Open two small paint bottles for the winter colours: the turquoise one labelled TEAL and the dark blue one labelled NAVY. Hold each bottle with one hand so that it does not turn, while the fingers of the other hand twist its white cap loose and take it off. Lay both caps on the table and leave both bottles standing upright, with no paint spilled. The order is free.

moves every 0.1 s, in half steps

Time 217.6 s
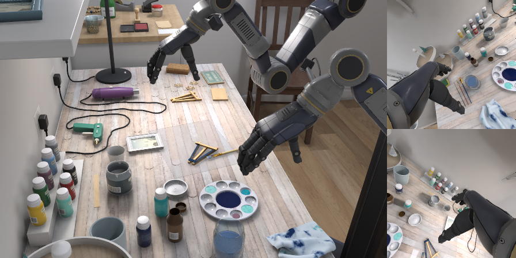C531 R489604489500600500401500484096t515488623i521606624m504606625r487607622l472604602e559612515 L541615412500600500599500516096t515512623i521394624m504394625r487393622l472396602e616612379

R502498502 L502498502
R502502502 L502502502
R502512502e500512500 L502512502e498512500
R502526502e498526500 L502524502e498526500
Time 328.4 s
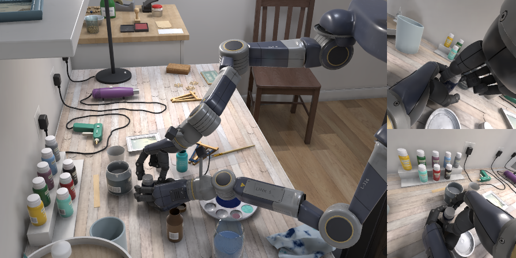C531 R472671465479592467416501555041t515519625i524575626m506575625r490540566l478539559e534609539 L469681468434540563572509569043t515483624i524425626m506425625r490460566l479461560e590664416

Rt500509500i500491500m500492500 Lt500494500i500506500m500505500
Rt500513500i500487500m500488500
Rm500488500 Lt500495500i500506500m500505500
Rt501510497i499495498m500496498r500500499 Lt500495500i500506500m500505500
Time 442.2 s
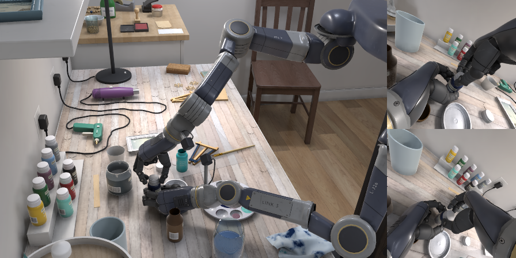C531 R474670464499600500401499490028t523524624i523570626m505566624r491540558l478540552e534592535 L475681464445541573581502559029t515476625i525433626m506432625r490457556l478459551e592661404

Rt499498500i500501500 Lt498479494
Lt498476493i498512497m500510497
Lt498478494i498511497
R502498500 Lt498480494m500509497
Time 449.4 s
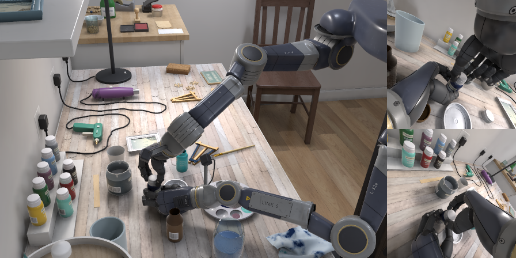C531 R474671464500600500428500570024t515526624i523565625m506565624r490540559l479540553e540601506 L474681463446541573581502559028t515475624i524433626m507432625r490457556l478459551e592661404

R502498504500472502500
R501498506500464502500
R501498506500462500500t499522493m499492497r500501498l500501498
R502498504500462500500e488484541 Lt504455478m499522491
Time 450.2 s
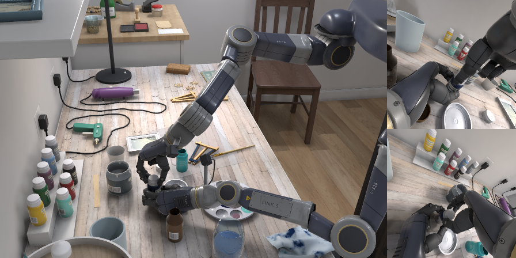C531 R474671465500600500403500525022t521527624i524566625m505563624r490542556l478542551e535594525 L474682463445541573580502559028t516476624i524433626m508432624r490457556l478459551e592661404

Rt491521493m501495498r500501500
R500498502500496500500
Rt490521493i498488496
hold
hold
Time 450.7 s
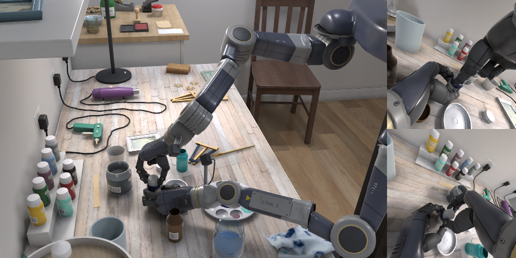C531 R474671465500600500403500523023t520527624i523566625m506563624r490543556l478542551e534594526 L474681463445541573580502559028t516476625i524433626m506432624r490457556l478459551e592661404

R502498504500484500500t489521493e499492512
R502498504500470500500
R500498504500462502500
R500498504500460502500
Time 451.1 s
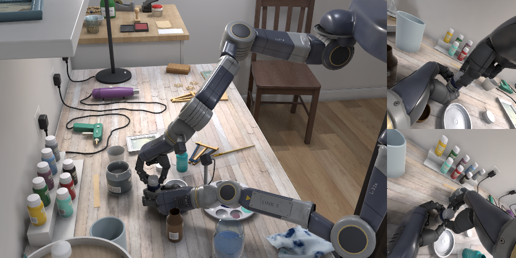C531 R474671465500600500400500506022t514528624i523567625m506562624r490543556l478542551e534592531 L474681463445541573580502560028t516476625i524433626m506433624r490457556l478459551e592661404

R500498504500460500500
R500498502500462500500t503518494i499483495m500496499e499500530
R502498500500462500500t511509498i499490498
R502498498500464500500t511507499i499491498
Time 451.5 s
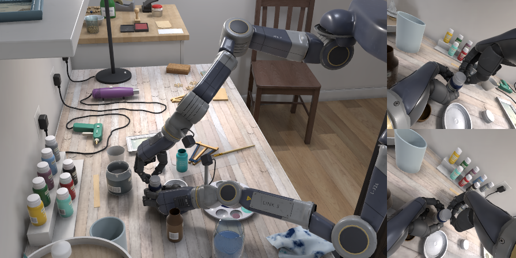C531 R473671466499600500402499481002t506542619i524561624m506557622r490543556l478542551e534592538 L475681463445541573581502559027t515476624i524434625m506433624r490457556l478459551e592661404

R504500498498476500500t508506499i498492498m500498499
Rt506508497i498491497m500497499
Rt506508497
Rt506510497i499488497m500495499
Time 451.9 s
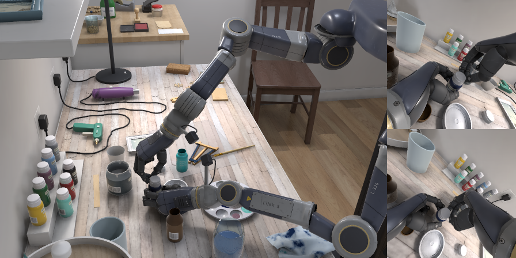C531 R473670466499600500405499467000t511544619i523561625m506556622r490543556l478542551e534593541 L475681463445541573581502559027t515476624i524434625m506433624r490457556l478459551e592661403

R506500497500500498500 Lt504450474i496525490m499522491
Rt505502500i499494498m500502501r500499502l500499501 Lt505447469i496528488m499525489
Rt503485504i500507500m500514503r500497504l501499503 Lt505446468
Rt503472504i500517500m500523503r500499506l500499505
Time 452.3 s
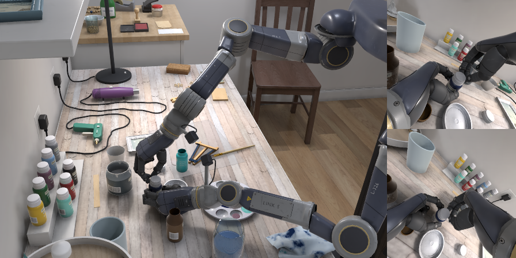C531 R473670466499600500405499468003t512542621i523561625m506559623r490542558l478541552e534593541 L475681463445541573581502559027t515476624i524434625m511432624r490457556l478459551e592661403

Rt504471504i501519501m500521502r500499508l500499504
Rt505474501i500512500 Lt507446468
Rt502487500m500504500r500499503l500500502
R502500500t500498500r500500501
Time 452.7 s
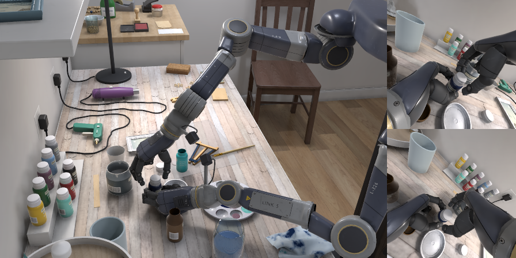C531 R473671466500600500405500467052t516512624i524579625m506579625r490541565l478540556e534593541 L475681463446541573581502559027t514475624i524434625m511432625r490457556l478459551e592661403

Rt499504500
R503500492l500500502
R506500484 Lt506454477i497522492m494522491
R505500486l501500501 Lt502481495i499509498m497509498
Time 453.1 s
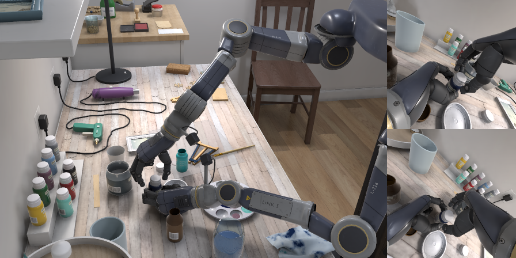C531 R474671464500600500405500467050t515514624i524579625m506579625r490541566l478540558e534594539 L475681463446541573581502559027t514475624i524434625m510432625r490457556l478459551e592661403

Rl501499501 Lt500501500i500499500m501500500
Lt499502500i499499500m502499500
Lt499502499i499498499m502497499
Lt499503499i499497499m501496499
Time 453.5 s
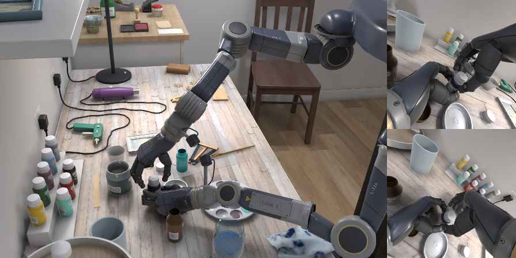C531 R474671463500600500405500467050t515514624i524579625m506579625r490541566l479539559e534594539 L474682463445541573581502559033t515479625i525432626m511430625r490457556l478459551e592661404

Lt500509500i499490500m499490500r500500503l500502502
Lt500506500m498493501r500502506l500502505
Lt501502500i500496500m498498500r500501504l500501504
Lm497501500r500503504l501500503
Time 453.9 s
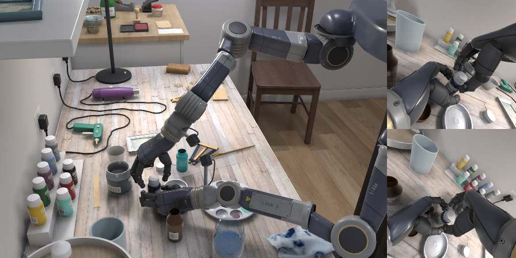C531 R474671463500600500405500467050t515514624i524579625m506579625r490541566l479539559e534594539 L474682463445541573581502559048t514485624i524422626m509422625r490458561l478461555e592661404

Lt501498500r500501504
Lr500501505l500500502
Lr500500502
Lr500500502l500500502
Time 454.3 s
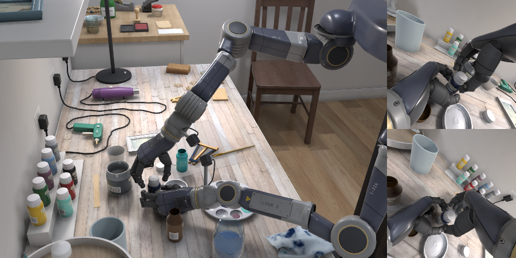C531 R474671463500600500405500467050t515514624i524579625m506579625r490541566l479539559e534594539 L474682463445541573581502559045t515483624i524424625m507423625r490460566l478460558e592661404

hold
Ll500500502
Ll500500501
R504498502t500503500i500497500m500496500 Lt500503500i500497500m499497500
Rt500512500i500488500m500488500
Ri500488500m500488500
R502498500t500511500i500490500m500493500
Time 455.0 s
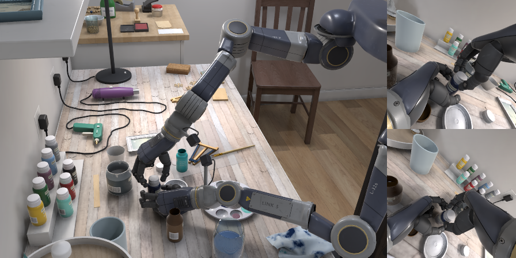C531 R474671464500600500405500468032t515523624i524570625m506570626r490541566l479539559e534593539 L474682463445541573581502559050t515486624i524421625m506420625r490460566l478460559e592661404

Rt500503500m500495500
Rt500505499i499497499m500496499
Rt503526491i498487496m499486494r500500498l500500498
Rt506544478i497478491m499479489r500500497
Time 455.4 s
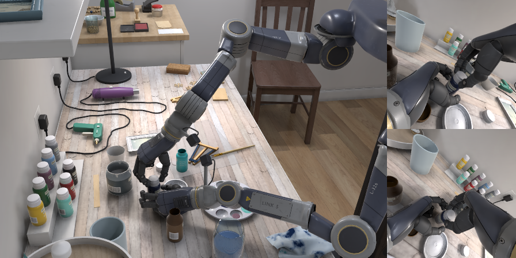C531 R474671463500600500405500467024t515526624i524566625m506566625r490540565l479539559e534593539 L474682463445541573581502559050t515486624i524421625m506420625r490460566l478460559e592661404

Rt506546475i497476490m499477488l501500497
R502494500t504541480i497477491m499478490r500500497 L502498502492500497500
R502488500t504539482i496478492m497478490r500500497l501501498 L500496504484498494500
R502482500t503534486i495482494m496481492l501501498 L499496506482498494500
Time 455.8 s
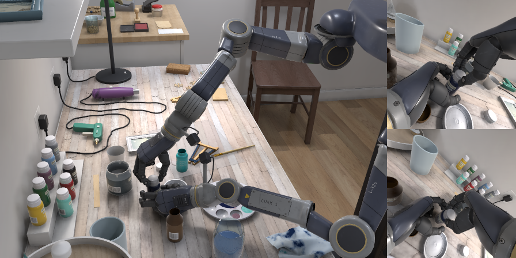C531 R474670463500600500405500467022t515528624i526565625m508566625r490540562l479539556e534593539 L474682463446545571581503559050t515486624i524421625m506420625r490460566l478460559e590659403

R502480502t503527490i496486496m499485494r500500497l500500498 L499496506484500494500
R502486502t502519494i498490497m501490496l500500498 L499498508488500495500
R502492500t501512497i499493498m501493498r500501497l500500498 L497500510
Rt500508498i499495499m500495499r500501497l500501498e501494494 L495502512500500500500
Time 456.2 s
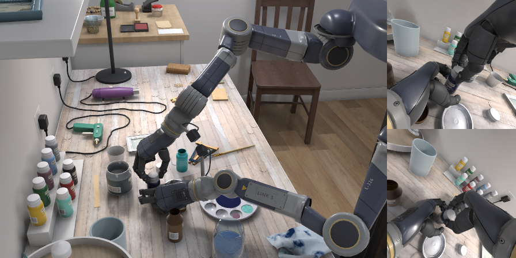C531 R474667463500600500405500468024t516527624i524565625m506565625r490540559l479540553e534592540 L474682465447554566580506559050t515486624i524421625m506420625r490460566l478460559e587657402

Rt499506499i499496499m500496499l500501498 L493500511
Rt499504499i499498499m500498499r499501499l500501499 L495500512
Rt500509498i499495499m500495498l500501500 L495502508
Rt501517496i499493498m500493497r500501501l500500501 L497500506
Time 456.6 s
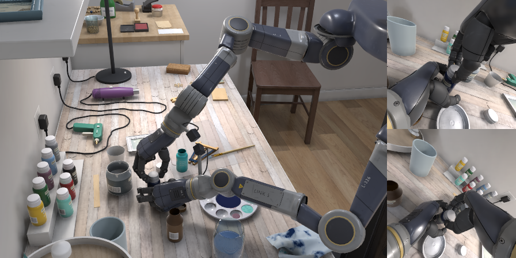C531 R474667463500600500405500467025t515525624i524565625m506566625r490542557l478541552e534591539 L472683467447553566580506559050t515486624i524421625m506420625r490460566l478460559e585657405

Rt502525492i498488497m499488495
Rt503529489i498486495m499486494r500501500
Rt502527490r500501499l500501499
Rt502524492i498487496m500487495
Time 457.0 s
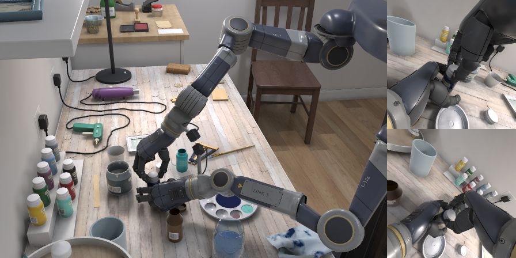C531 R474667463500600500405500467023t515527624i524565625m506565625r490543557l478541552e534591539 L472682467447553566580506559050t515486624i524421625m506420625r490460566l478460559e585657405

Ri498486496
Rt501522493i498487497m500488496r500500499
Rt501519494i498489497m500490496
Rt500515496i498491498m500491497
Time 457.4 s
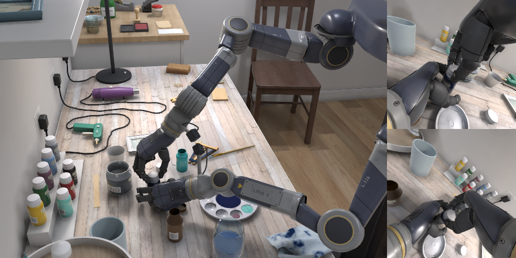C531 R474667463500600500405500467023t515527624i524565626m506565626r490543556l478542551e534591539 L472682467447553566580506559050t515486624i524421625m506420625r490460566l478460559e585657405

R504498502t500511497i499493498m500493498
Rt500509498i499494498m500495498
Rt500505499i500496499m500496499
Rt500506499r500500501
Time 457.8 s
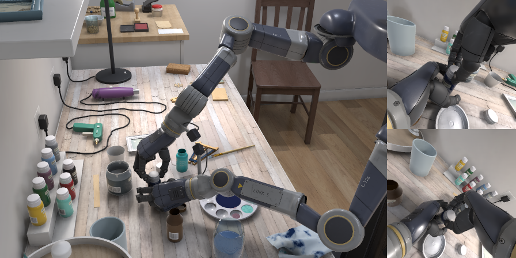C531 R474667464500600500405500467025t515525624i524565625m506565626r490543556l478542551e534591540 L472683467447553566580506559050t515486624i524421625m506420625r490460566l478460559e585657405

Rt500512497i499495498m500495498l501499501
Rt501518495i498492498m500492497 Lt500494500i500505500m500504500
Rt501519495l501500500
Rt502523493i498489497m500489496r499500499 Li500505500m500504500
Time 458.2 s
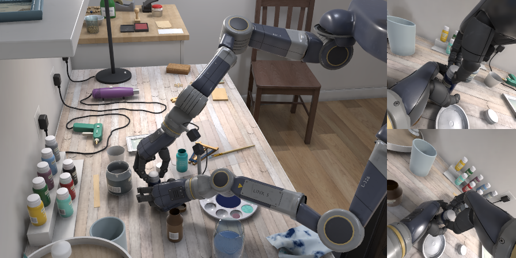C531 R474667464500600500405500467024t515526624i524565625m506565626r490543557l478541552e534591540 L472683467447553566580506559046t515483624i524423625m506422625r490460566l478460559e585657405

Lt500496500i500505500m500504500
Rt502519495i499490497m500491496l500500499 Li500505500m500504500
R502498500t501516496i499492498m500492497 Lt500497500i500504500m500504500
Rt501515496r500501499 Lt500497500i500504500m500504500
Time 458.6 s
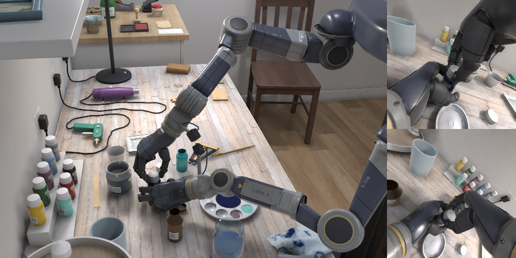C531 R474667464500600500405500467024t515526624i524565626m507565626r490543556l478542551e534591540 L472683467447553566580506559034t515478624i524430625m506428625r490460566l478460559e585657405

Lt500497500i500504500m500504500
Rt501514497i499493498m499493498 Lt500497500i500504500m500504500
Rt501510498i499495498m499495498 Lt500497500i500504500m500504500
Lt500497500i500504500m500504500
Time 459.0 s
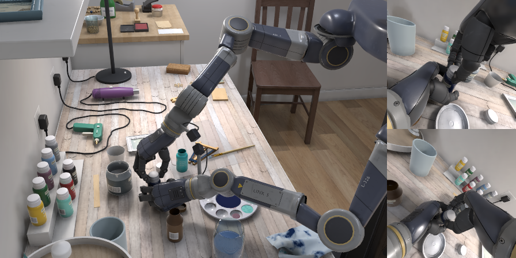C531 R474667463500600500405500467024t515526624i524565625m506565626r490543556l478542551e534591539 L472683467447553566580506559026t515475624i524435625m506433625r490460566l478460559e585657405

Lt500496500i500505500m500504500
Rt501515496i499493498m500493497 Li500505500m500504500
Rt502520495i498491498m500491497 Lt500496500i500505500m500504500
Rt502521493i498490497m500490496 Lt499496500i500505500m500504500
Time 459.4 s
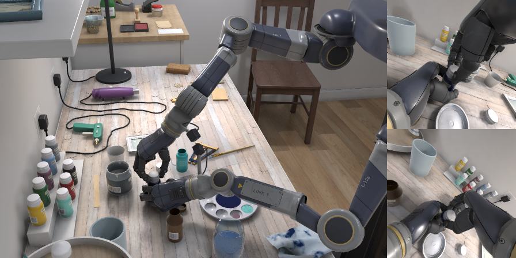C531 R474667463500600500405500467024t515526624i524565625m506565625r490543556l478542551e534591539 L472683467447553566580506559017t516471624i524441625m506438625r490460566l478460559e585657405

Rt502522493i498489497 Lt499496500i500505500m500504500
Rt501518495i499491497m500491497 Lt500501500i499500500m500502500
Rt501516496 Lt502482494i498509496m500507496r500500499
Rt501517496 Lt505461482i496519491m499516491r500500497l501500498
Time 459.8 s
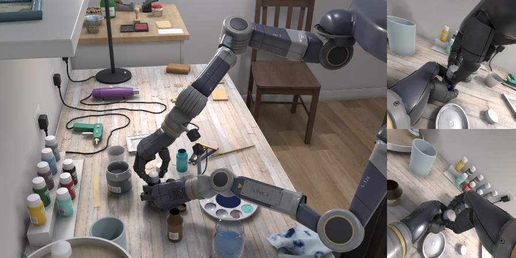C531 R474667464500600500405500467024t515526624i524565625m506565626r490543556l478542551e534591539 L472683467447553566580506559012t515469624i524443625m506440625r490460566l478460559e585657405

Rt501516496m500492497 Lt508449467i495526486m499524485
Ri498492498 Lt507455471r500500497l501499497
Lt505459473i495521489r500499498
Rt504515496i498493498 Lt504461475m499519488r500499498l501500498
